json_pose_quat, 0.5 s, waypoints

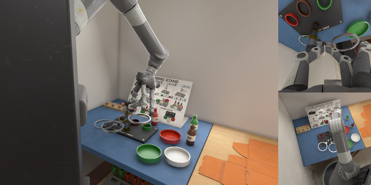R 328 -342 187, -15 44 -88, -96 -29 1, 0, tips 0 -12 176, 30 113 167, 0 10 178, -30 115 165. Base. Camera -484 -129 499, 92 -26 -29, -26 -96 5
{"arm": {"position": [0.328, -0.342, 0.187], "rotation": [0.138, -0.779, 0.579, 0.197], "gripper": 0.000, "thumb": [0.000, -0.012, 0.176], "index": [0.030, 0.113, 0.167], "middle": [0.000, 0.010, 0.178], "ring": [-0.030, 0.115, 0.165]}, "base": [0.000, 0.000, 0.000]}

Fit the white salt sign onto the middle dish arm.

{"arm": {"position": [0.328, -0.347, 0.211], "thumb": [0.000, -0.006, 0.173], "index": [0.030, 0.107, 0.171], "middle": [0.000, 0.001, 0.174], "ring": [-0.030, 0.101, 0.173]}, "base": [0.000, 0.000, -0.001]}
